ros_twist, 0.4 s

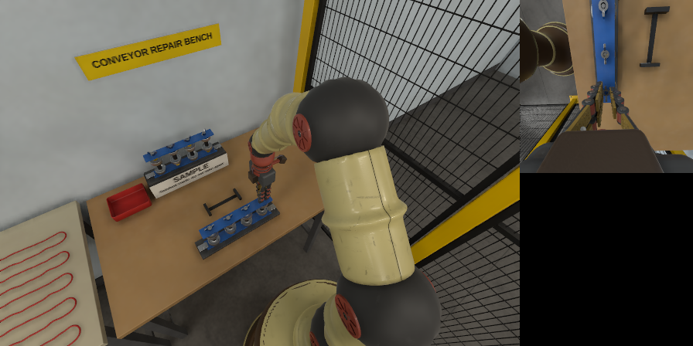R 523 9 163, 0 0 -100, 96 27 0, 13. Base. Camera 49 169 937, 59 -19 -79, -30 -95 0

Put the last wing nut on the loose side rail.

twist: {linear: {x: 0.002, y: 0.001, z: -0.012}, angular: {x: 0.00, y: 0.00, z: 0.00}}
gripper: {position: 0.007}
cmd_vel: {linear: {x: 0.000, y: 0.000}, angular: {z: 0.000}}
